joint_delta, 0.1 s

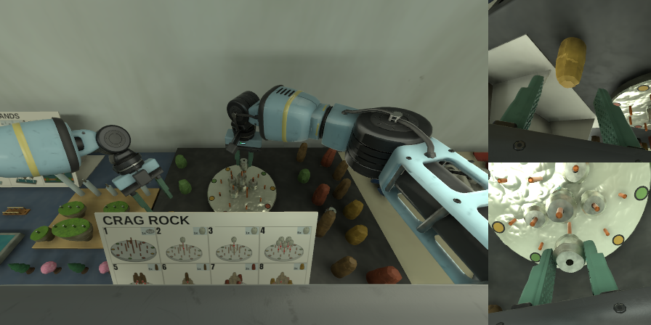R joints 103 2 -99 58 -86 82 -115, 558 0 126, 1 0 -100, 16 99 0, 32. L joints 111 54 -117 98 123 -71 83, 408 255 109, -32 -38 -87, 78 -63 -1, 56. Torso joints 491. Base. Head 0 46. Camera 129 0 566, 70 0 -72, 0 -100 0

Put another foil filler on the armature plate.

R496500498503498496503496 B500500500
